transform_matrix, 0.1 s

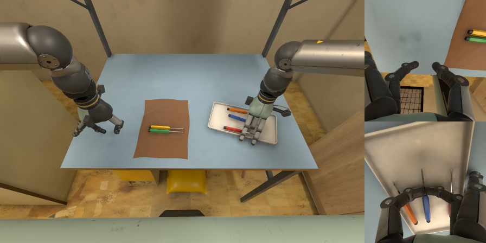R 510 -292 4, -6 3 -100, -91 40 7, 0, tips 0 -10 128, 23 91 138, 0 6 130, -23 92 138. L 430 249 91, 0 0 -100, -2 -100 0, 28, tips 0 24 145, 23 -103 129, 0 -22 147, -23 -103 129. Base. Camera 127 -1 576, 57 -1 -82, -1 -100 0
right matrix: -0.405 -0.912 -0.058 0.510 -0.914 0.404 0.029 -0.292 -0.003 0.065 -0.998 0.004; gripper: 0.000; thumb: 0.000 -0.010 0.128; index: 0.023 0.091 0.138; middle: 0.000 0.006 0.130; ring: -0.023 0.092 0.138
left matrix: 1.000 -0.024 -0.003 0.430 -0.024 -1.000 -0.003 0.249 -0.003 0.003 -1.000 0.091; gripper: 0.028; thumb: 0.000 0.024 0.145; index: 0.023 -0.103 0.129; middle: 0.000 -0.022 0.147; ring: -0.023 -0.103 0.129
base: 0.000 0.000 0.000

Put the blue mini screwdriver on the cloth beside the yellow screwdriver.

right matrix: -0.406 -0.912 -0.059 0.510 -0.914 0.404 0.029 -0.292 -0.003 0.066 -0.998 0.003; thumb: 0.000 -0.009 0.127; index: 0.023 0.088 0.140; middle: 0.000 0.003 0.127; ring: -0.023 0.091 0.138
left matrix: 1.000 -0.024 -0.004 0.430 -0.024 -1.000 -0.004 0.249 -0.003 0.004 -1.000 0.091; middle: 0.000 -0.022 0.146
